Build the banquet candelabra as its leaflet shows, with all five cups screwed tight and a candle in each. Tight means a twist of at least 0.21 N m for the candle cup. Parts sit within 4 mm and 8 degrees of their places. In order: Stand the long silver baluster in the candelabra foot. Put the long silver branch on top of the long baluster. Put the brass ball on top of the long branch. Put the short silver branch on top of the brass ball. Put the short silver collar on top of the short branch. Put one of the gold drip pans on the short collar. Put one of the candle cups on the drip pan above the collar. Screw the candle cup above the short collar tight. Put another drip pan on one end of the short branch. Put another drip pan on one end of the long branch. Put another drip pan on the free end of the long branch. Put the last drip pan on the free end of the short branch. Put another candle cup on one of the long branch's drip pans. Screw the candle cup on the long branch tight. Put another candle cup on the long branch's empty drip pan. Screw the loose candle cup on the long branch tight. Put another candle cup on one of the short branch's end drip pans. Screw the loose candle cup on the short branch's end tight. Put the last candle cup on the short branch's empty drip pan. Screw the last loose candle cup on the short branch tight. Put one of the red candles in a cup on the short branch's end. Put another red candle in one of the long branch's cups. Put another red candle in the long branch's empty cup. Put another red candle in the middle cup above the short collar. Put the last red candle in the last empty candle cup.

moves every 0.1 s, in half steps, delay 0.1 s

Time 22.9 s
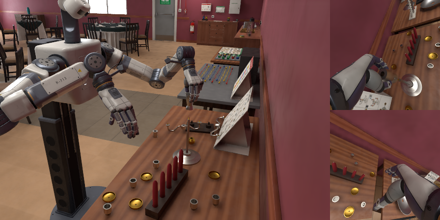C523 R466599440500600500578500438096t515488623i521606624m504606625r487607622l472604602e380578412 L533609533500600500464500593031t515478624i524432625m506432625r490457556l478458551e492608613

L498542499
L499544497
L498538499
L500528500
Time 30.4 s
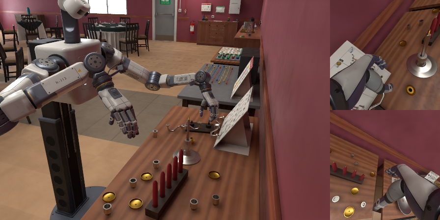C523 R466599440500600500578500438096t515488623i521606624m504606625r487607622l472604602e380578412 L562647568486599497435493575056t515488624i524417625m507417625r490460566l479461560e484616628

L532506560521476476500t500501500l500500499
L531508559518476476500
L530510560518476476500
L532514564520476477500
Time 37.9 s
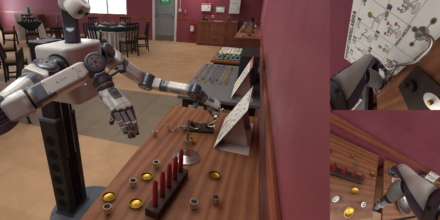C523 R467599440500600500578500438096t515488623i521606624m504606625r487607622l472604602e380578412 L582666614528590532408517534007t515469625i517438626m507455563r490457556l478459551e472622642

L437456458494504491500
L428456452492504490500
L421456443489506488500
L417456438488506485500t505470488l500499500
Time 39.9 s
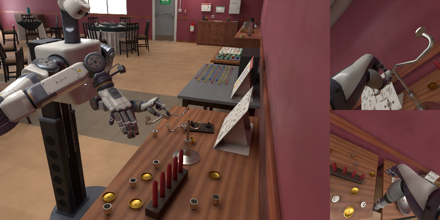C523 R466599439500600500578500438096t515488623i521606624m504606625r487607622l472604602e380578412 L500633540584543468462590520007t516469625i517439625m507455563r490457556l478458551e398651623

L428480424486506481500e549508509
L431480423488506485500e543510490
L439482429491506489500e539510478
L447484436492504490500e532510471
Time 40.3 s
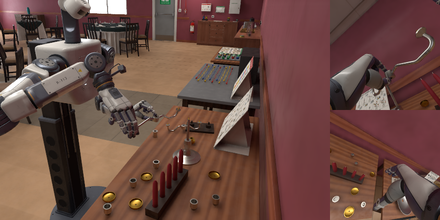C523 R466599440500600500578500438096t515488623i521606624m504606625r487607622l472604602e380578412 L486629524587531461472595513007t516469625i517439625m507455563r490457556l478458551e406652622

L457488442494504491500
L465488451
L477488458498502496500
L488490468498502496500
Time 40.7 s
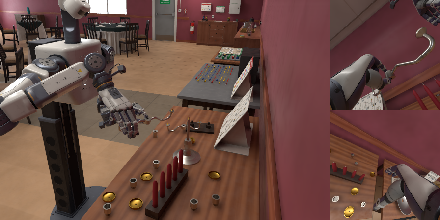C523 R466599440500600500578500438096t515488623i521606624m504606625r487607622l472604602e380578412 L478626513587526459477597511007t516469625i517439625m507455563r490457556l478458551e408654614

L500494478498502496500
L509496489
L508498496498500499500
hold
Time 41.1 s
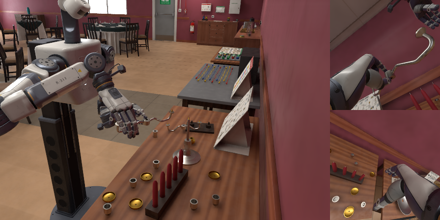C523 R467599440500600500578500438096t515488623i521606624m504606625r487607622l472604602e380578412 L479626509588524458478597510007t516469625i517439625m507455563r490457556l478458551e410654611

L500498500
hold
hold
hold
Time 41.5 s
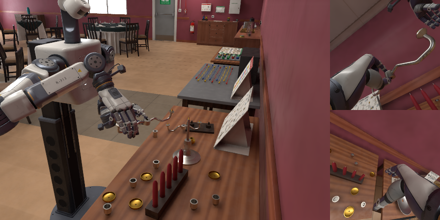C523 R466599440500600500578500438096t515488623i521606624m504606625r487607622l472604602e380578412 L479626509588524458478597510007t516469625i517439625m507455563r490457556l478458551e410654611

Ri501500500r500493501l500499501
Ri502500500m501500500r500467498l502482507
Ri502500500m502500500r502439474l505451500
Rr502445453l507438474
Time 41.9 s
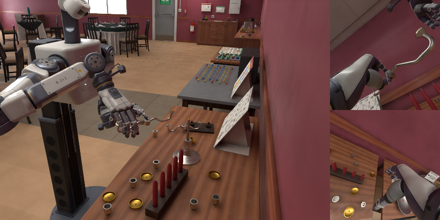C523 R466599440500600500578500438096t515488623i523606624m505606625r486570617l473582609e380578412 L479626509588524458478597510007t516469625i517439625m507455563r490457556l478458551e410654611

Rr504470452l505457454
Rr502493473
Rl501500480
Rr500500495
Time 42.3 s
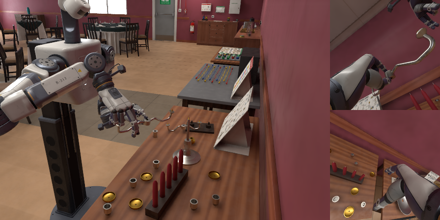C523 R466599440500600500578500438096t515488623i523606624m506606625r490540571l478539563e380578412 L479626509588524458478597510007t516469625i517439625m507455563r490457556l478458551e410654611

R501496503r500501496l500500496
R501486506501494498500l500500498
R504480515503488499500
R510478528503480499500
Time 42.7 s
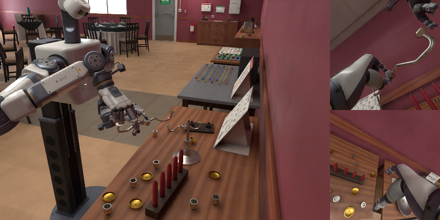C523 R467597441500600501581500441096t515488623i523606624m506606625r490540567l479539559e381578412 L479626509588524458478597510007t516469625i517439625m507455563r490457556l478458551e410654611

R514482540503474499500
R517486547504468501500
R517490550506464499500t500510501i501486501m500489500
R517494547506462499500t500512501i500485501m500488500
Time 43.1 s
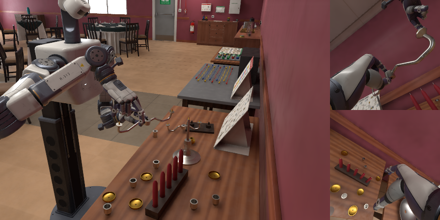C523 R470594450500600504592502460096t515490624i523602625m506604625r490540567l479539559e386579413 L479626509588524458478597510007t516469625i517439625m507455563r490457556l478458551e410654611

R514498540506462499500t500513501i500487500m500488500
R513500538506462499500t500512500i500489500m500488500
R513500535506462499500t500513500i500488500m500488500e504498501
R512500532507462500500t500512500i500489500m500488500e509500501
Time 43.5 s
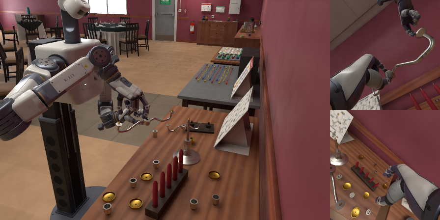C523 R473594459499600507599502487063t515507624i524583626m506587625r490540567l479539559e389580413 L479626509588524458478597510007t516469625i517439625m507455563r490457556l478458551e410654611

R511500531507462500500t500510500i500495500m500494500
R509502530506462499500t500503500i500497500m500495500
R510500528507462497500t500503500m500496500
R510502528507462497500i500498500m500498500r500500499
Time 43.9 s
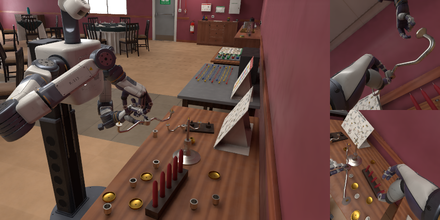C523 R476594465497599511599502515048t515515624i523577625m506579625r490540567l479539559e392582413 L479626509588524458478597510007t516469625i517439625m507455563r490457556l478458551e410655611

R509502525506462499500t500511498i500493499m500494498r500500497l500500498
R509502525506462499500t500503500i500498500m500498500r500500499l501500500
R509502525506462499500t500499500i500502500m501500500r500500501l500500501
R509504525506462499500
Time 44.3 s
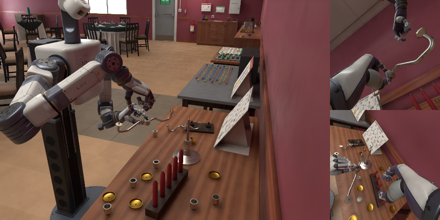C523 R478594471494599513591500542040t515520624i523574625m506576625r491540565l479539559e397584415 L479626509588524458478597510007t516469625i517439625m507455563r490457556l478458551e410655611

R509504525506462499500m500501500
R508504527507462500500
R508502527506462499500
R510504528506462499500
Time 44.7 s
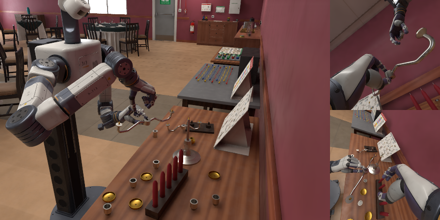C523 R479595476491598516576497565045t515517624i524577625m506577625r490540566l479539560e404588417 L479626509588524458478597510007t516469625i517439625m507455563r490457556l478458551e410655611

R510504528504462501500
R510504528504462501500
R510504528506462499500
R511506531506462499500
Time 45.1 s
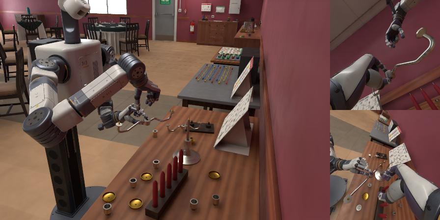C523 R481596482487598516555494584045t515517624i524577625m506577625r490540566l479539560e414591421 L479626509588524458478597510007t516469625i517439625m507455563r490457556l478458551e410655611

R511508534506462499500
R512508537506462499500
R512510537506462499500
R514512540504462501500
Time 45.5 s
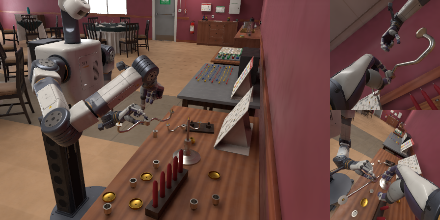C523 R484598490483597516529490595045t515517624i524577625m506577625r490540566l479539560e424593428 L479626509588524458478597510007t516469625i517439625m507455563r490457556l478458551e410655611

R513516545504464501500
R513520552506464499500
R513524549506466499500
R508528542503472499500
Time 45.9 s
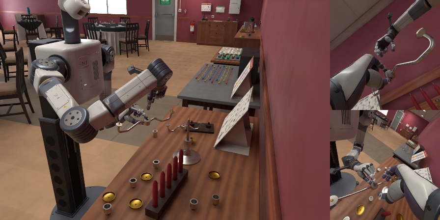C523 R486602500479597515503486599045t515517624i524577625m506577625r490540566l479539560e435596437 L479626509588524458478597510007t516469625i517439625m507455563r490457556l478458551e410655611

R503532531503480499500e519510525
R497538519503488499500e502514511
R491538511501494498500
R489536505
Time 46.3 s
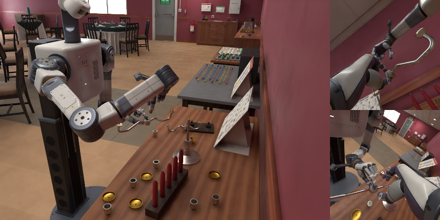C523 R486609504478597514493484599045t515517624i524577625m506577625r490540566l479539560e436599440 L479626509588524458478597510007t516469625i517439625m507455563r490457556l478458551e410654611

R493526503
R496514502
hold
hold
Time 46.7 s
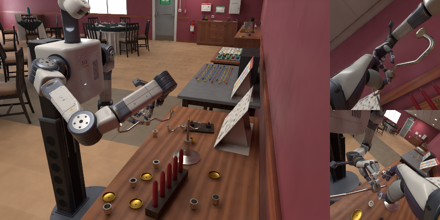C523 R485613505478597513493485599045t515517624i524577625m506577625r490540566l479539560e435601440 L479626509588524458478597510007t516469625i517439625m507455563r490457556l478458551e410654611

R497508501498500499500
R494520501498500496500
R493528503498500496500
R493528503498500496500
R495526504
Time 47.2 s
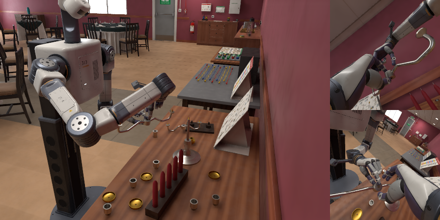C523 R484617505480597512492486599045t515517624i524577625m506577625r490540566l479539560e433603439 L479626509588524458478597510007t516469625i517439625m507455563r490457556l478458551e410654611

R495524504
R493522503
R493520503
R496520502
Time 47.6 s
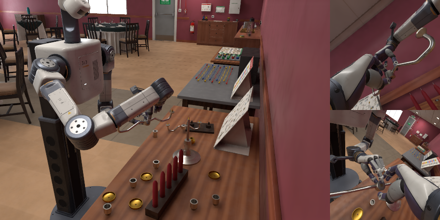C523 R483622506481597512492487599045t515517624i524577625m506577625r490540566l479539560e431606439 L479626509588524458478597510007t516469625i517439625m507455563r490457556l478458551e410654611

R496520502
hold
R499504502
hold
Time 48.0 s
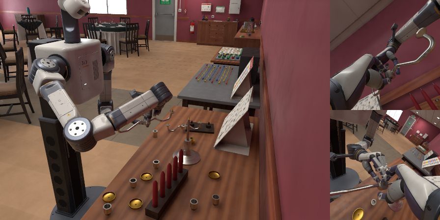C523 R483625506481597512492487599045t515517624i524577625m506577625r490540566l479539560e430607439 L479626509588524458478597510007t516469625i517439625m507455563r490457556l478458551e410654611

Rt500505500i500495500m500495500
hold
Ri500495500
Rt500504500i500495500m500496500
Ri500495500m500496500
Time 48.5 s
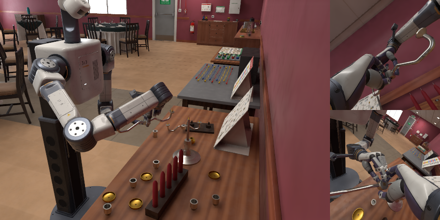C523 R483625506481597512492487599035t515522624i523572625m506572625r490540566l479539560e430607439 L479626509588524458478597510007t516469625i517439625m507455563r490457556l478458551e410654611

Rt500504500i500495500m500496500
Rt500504500i500501500m500495500
Rt500503500i500498500m500499500
Rt501511497i499494498m500496498r500500497l500500498
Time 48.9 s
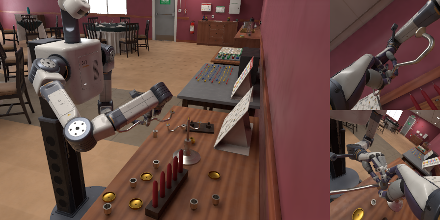C523 R483625506481597512492487599030t515524625i524570626m506568626r490540566l479539560e430607439 L479626509588524458478597510007t516470625i517439625m507455563r490457556l478458551e410654611

Rt501518495i499489497m500492497l501500497
Rt501520494i499488497m500491497
Rt502520494i499488497m500490497r500500497l501501497
Rt502520494
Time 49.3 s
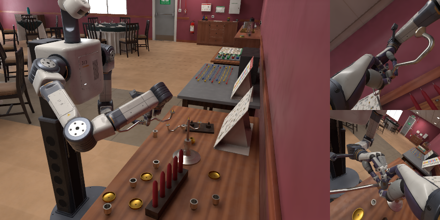C523 R483625506481597512492487599027t515526624i524568625m507567625r491540564l479539557e430607439 L479626509588524458478597510007t516469625i517439625m507455563r490457556l478458551e410654611

Ri498488497r499500497l500500498
Rr499500497l500500498
L499500502t503476492i502520492
Rr500501497l500501498 Lt501492498i500507498
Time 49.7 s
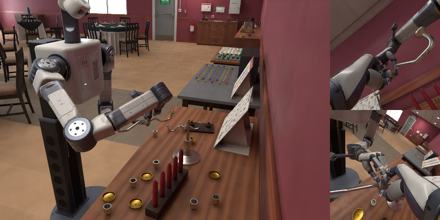C523 R483625506481597512492487599026t515526624i523568625m507567625r490540560l479540554e430607439 L479626509588524458478597510007t516469625i517439625m507455563r490457556l478458551e411654611

Lt500501500i500499500
Lt500503500i501497500
Rr500501498l500501498 L498500499t500504500i501495500
Rt502514497i499491498m499494498 L498500499t500509499i500489500m500501505r500502504l501502503
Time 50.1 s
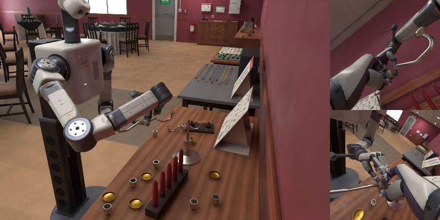C523 R483626506481597512492487599026t515526624i523568625m507567625r490541558l478541553e430607439 L479626509588523458479597510012t516473625i516437625m507455563r490457556l478458551e411654611

Rr500501499 Lt499508499i499492500m500501506r500501503l500501503
Rr500501499 Lt499504499m500500506r500502507l500501504
Rt502515496 Lt499499500m500500506r500501504l500501502
Lm500500505r500500504l501502504
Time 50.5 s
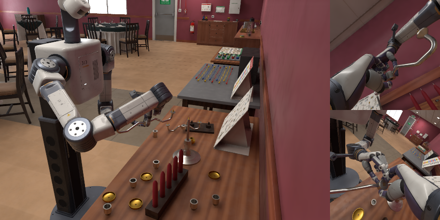C523 R483626506481597512492487599027t515525624i523568626m506566625r490542556l478542551e430607439 L479626509588523458479597509023t515480624i516428625m507456569r490459561l478459555e411654611

L497500501m500500504r500500502
L488498507r500500502l501501503
L477494513r500500502
L466490516r500500502
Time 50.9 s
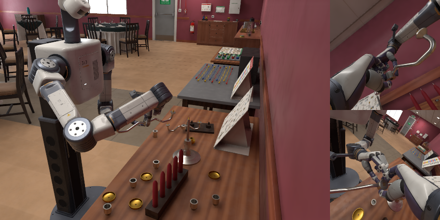C523 R483626506481597512492487599027t515525624i523568626m506566625r490542556l478542551e430607439 L478625510588523458479597509021t515479625i516428625m507456574r490459564l479461558e409654613

L462490518r500501501l500500501
L473494523r500501501
L488500526
L503506535
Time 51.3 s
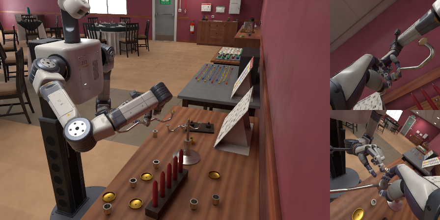C523 R483626506481597512492487599027t515525624i523568626m506566625r490542556l478542551e430607439 L471624514588524458479597510021t515479625i516428625m507456574r490460566l479461559e406653618

L511512545
L512514547
L514514540501500503500e501492539
L522518539503500507500e499490538
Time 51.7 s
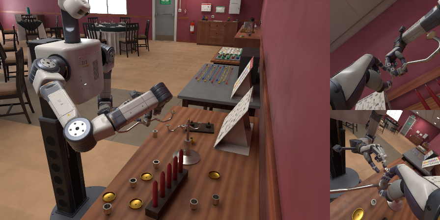C523 R483626506481597512492487599027t515526624i523568626m506566625r490542556l478542551e430607439 L473626523588524458478597510021t515479625i516428625m507456574r490460566l479461560e408651627

L529524543504500508500e505486544
L541530558507500512500e508480556
L551536572509500516500e509474566
L558536579511500519500
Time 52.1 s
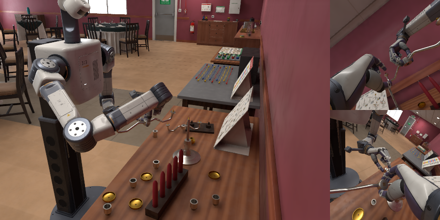C523 R483626506481597512492487599027t515526624i523568626m506566625r490542556l478542551e430607439 L480632534585532459471595514021t515479625i515428625m507456574r490460566l479461560e409647639

L562536584513500523500
L563532585514502529500
L565530584517502533500e535452574
L561524579518500534500e557446574
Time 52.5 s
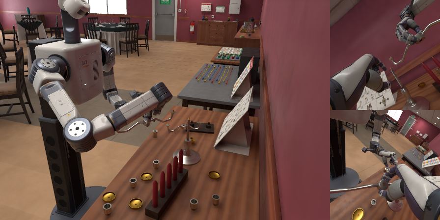C523 R483626506481597512492487599027t515526624i523568626m506566625r490542556l478542551e430607439 L493640551577551461455586523021t515479625i515428625m507456574r490460566l479461560e414638654

L560520573518500534500e576434574
L557518569518500534500
L557516566519500537500
L555514565519502537500
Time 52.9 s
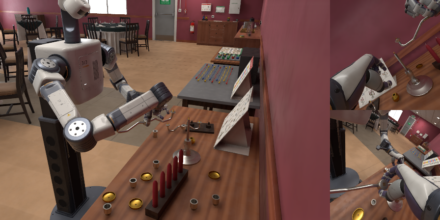C523 R483626506481597512492487599027t515526624i523568626m506566625r490542556l478542551e430607439 L505645567562572469436569534021t515479625i515428625m507456574r490460566l479461560e430623669

L556510564519502537500
L560508566519502537500
L562508570520500535500
L566506575520500535500
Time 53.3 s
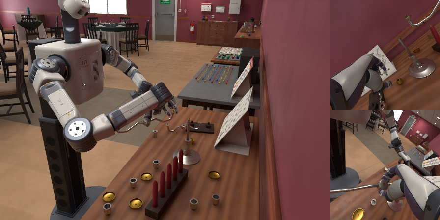C523 R483626506481597512492487599027t515526624i523568626m506566625r490542556l478542551e430607439 L517648581540589479422546543021t515479625i515428625m507456574r490460566l479461560e446600677

L571502578517500535500
L573496582517500533500
L575492583516500530500
L574488580512502525500
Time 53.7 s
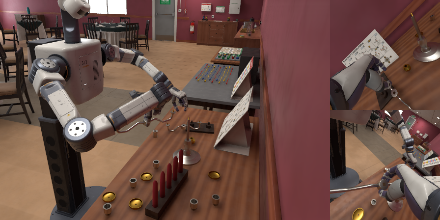C523 R483626506481597512492487599027t515526624i523568626m506566625r490542556l478542551e430607439 L531649598518598492414520547021t515479625i515428625m507456574r490460566l479461560e453587678

L570484575510502521500
L561482564508502517500
L551482553506502513500
L538486540504500508500
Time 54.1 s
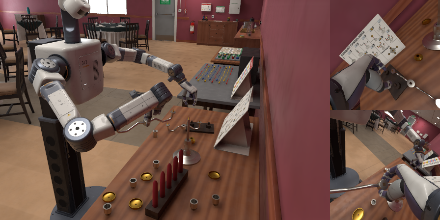C523 R483626506481597512492487599027t515526624i523568626m506566625r490542556l478542551e430607439 L545645613503600498413504549021t515479625i515428625m507456574r490460566l479461560e458588676

L526488529504500505500
L513494516
hold
hold
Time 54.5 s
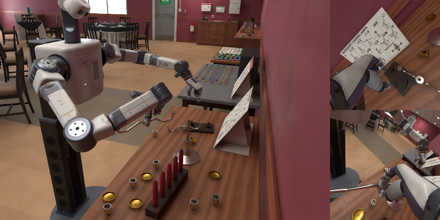C523 R483626506481597512492487599027t515526624i523568626m506566625r490542556l478542551e430607439 L550643619500600500413500549021t515479625i515428625m507456574r490460566l479461560e459589675

hold
R504486501500506500500
R512476503497512501500
R523470508497520501500
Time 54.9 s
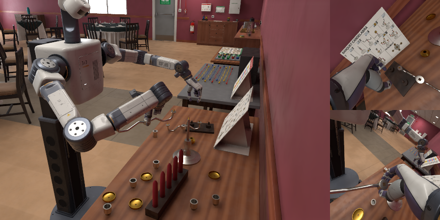C523 R484624506481598512497487599027t515525624i523568626m506566625r490542556l478542551e431606439 L550643618500600500413500549021t515479625i515428625m507456574r490460566l479461560e459589675

R533468515497526501500t501516496i500491498
R541470518497532501500t501518495i500490498m499493498
R543474522496536499500t501520494i499489497m499492497
R540480519496540499500t502521494
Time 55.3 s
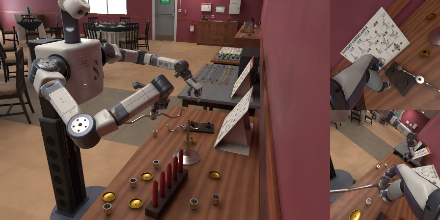C523 R492618510483598513519490598026t514526624i525567626m505566625r490542556l478542551e434603440 L550643619500600500413500549021t515479625i515428625m507456574r490460566l479461560e459589675

R536484519496540499500t503523493i498487496m500490496e505486496
R531486515496540499500
R529486514496540499500
R528488516497540501500
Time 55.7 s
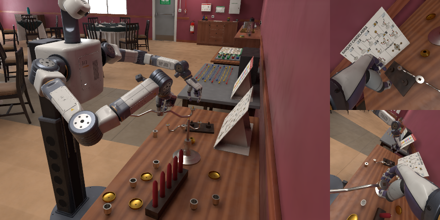C523 R499616513487598514546493588026t514526624i525567625m505566625r490542556l478542551e435601440 L549643619500600500413500549021t515479625i515428625m507456574r490460566l479461560e459589675

R526490515497540501500
R523492515496540499500
R524492514496542499500
R524492514496540499500
